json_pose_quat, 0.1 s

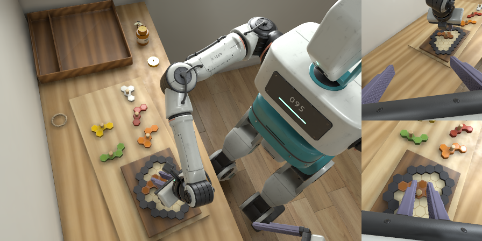R 494 -130 85, 5 -58 -81, -100 -10 1, 23. L 449 208 240, 45 -66 -60, -84 -54 -4, 128. Base. Camera 714 142 1083, -36 -35 -87, -79 60 8
{"right": {"position": [0.494, -0.130, 0.085], "rotation": [0.208, 0.707, -0.639, 0.223], "gripper": 0.023}, "left": {"position": [0.449, 0.208, 0.240], "rotation": [0.200, 0.779, -0.438, 0.402], "gripper": 0.128}, "base": [0.000, 0.000, 0.000]}

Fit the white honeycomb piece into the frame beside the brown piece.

{"right": {"position": [0.485, -0.161, 0.096], "rotation": [0.210, 0.711, -0.631, 0.227], "gripper": 0.046}, "left": {"position": [0.449, 0.208, 0.239]}}
